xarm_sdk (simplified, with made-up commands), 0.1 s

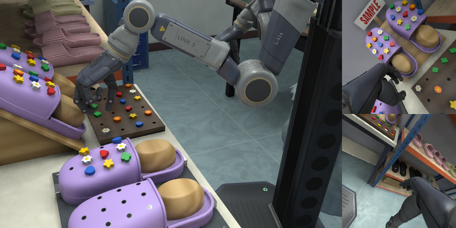R 139 -288 12, 0 0 -100, 100 0 0, 96, tips 15 -12 123, 21 106 124, 4 106 125, -13 107 122, -28 104 102. L 554 194 108, -5 6 -100, -99 -11 5, 25, tips 15 -27 124, 24 -67 125, 6 -67 125, -10 -40 66, -21 -39 59. Base. Camera 456 934 523, -8 -86 -51, -100 9 1
right.set_servo_cartesian([139.5, -287.5, 12.3, 179.9, -0.1, 89.9])
right.set_gripper_position(850)
right.move_thumb(15.0, -12.0, 123.1)
right.move_index(21.1, 105.7, 124.2)
right.move_middle(4.0, 106.3, 125.3)
right.move_ring(-12.5, 106.7, 121.6)
right.move_little(-28.1, 104.4, 102.2)
left.set_servo_cartesian([553.7, 194.5, 108.4, 177.2, 3.8, -84.1])
left.set_gripper_position(222)
left.move_thumb(15.0, -26.8, 124.2)
left.move_index(23.7, -66.8, 125.1)
left.move_middle(6.2, -67.0, 125.4)
left.move_ring(-9.8, -40.2, 65.9)
left.move_little(-21.2, -39.3, 59.4)
base.move(0.0, 0.0, 0.0)

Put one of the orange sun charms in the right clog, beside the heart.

right.set_servo_cartesian([139.3, -287.6, 12.0, 179.9, 0.0, 89.9])
left.set_servo_cartesian([534.3, 146.3, 93.4, 178.0, 2.0, -89.3])
left.set_gripper_position(225)
left.move_thumb(14.9, -26.4, 124.1)
left.move_index(23.3, -66.0, 125.0)
left.move_middle(6.7, -66.7, 125.0)
left.move_ring(-10.4, -40.2, 66.1)
left.move_little(-20.6, -39.4, 59.5)
